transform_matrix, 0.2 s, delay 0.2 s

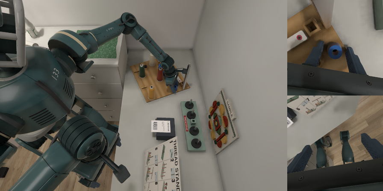R 399 -99 374, 0 0 -100, 0 -100 0, 110. L 455 509 25, 34 1 -94, 1 -100 0, 49. Base. Camera 553 -143 858, -26 51 -82, 91 41 -4
right matrix: 1.000 0.000 0.000 0.399 0.000 -1.000 0.000 -0.099 0.000 0.000 -1.000 0.374; gripper: 0.110
left matrix: 0.940 0.014 0.340 0.455 0.012 -1.000 0.008 0.509 0.340 -0.003 -0.940 0.025; gripper: 0.049
base: 0.000 0.000 0.000

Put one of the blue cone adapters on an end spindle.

right matrix: 1.000 0.000 0.000 0.399 0.000 -1.000 0.001 -0.099 0.000 -0.001 -1.000 0.374
left matrix: 0.940 0.014 0.340 0.454 0.012 -1.000 0.008 0.509 0.340 -0.003 -0.940 0.025; gripper: 0.025
